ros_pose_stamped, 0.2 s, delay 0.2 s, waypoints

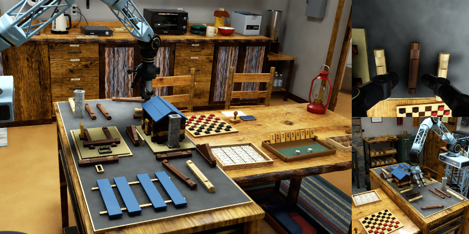R 764 196 992, -1 7 -100, 2 100 7, 35, tips 0 -30 176, 30 124 157, 0 28 178, -30 125 157. Camera 226 -1469 1564, 37 86 -36, 93 -37 7
pose: {position: {x: 0.7637, y: 0.1961, z: 0.9924}, orientation: {x: -0.007, y: -0.999, z: -0.037, w: 0.006}}
gripper: {position: 0.0351}
thumb: {thumb_x: 0.0000, thumb_y: -0.0304, thumb_z: 0.1756}
index: {index_x: 0.0303, index_y: 0.1243, index_z: 0.1575}
middle: {middle_x: 0.0000, middle_y: 0.0280, middle_z: 0.1780}
ring: {ring_x: -0.0303, ring_y: 0.1246, ring_z: 0.1566}

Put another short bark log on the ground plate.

pose: {position: {x: 0.7804, y: 0.2135, z: 0.9305}, orientation: {x: -0.006, y: -0.999, z: -0.039, w: 0.001}}
gripper: {position: 0.0347}
thumb: {thumb_x: 0.0000, thumb_y: -0.0298, thumb_z: 0.1748}
index: {index_x: 0.0303, index_y: 0.1236, index_z: 0.1581}
middle: {middle_x: 0.0000, middle_y: 0.0284, middle_z: 0.1781}
ring: {ring_x: -0.0303, ring_y: 0.1247, ring_z: 0.1566}
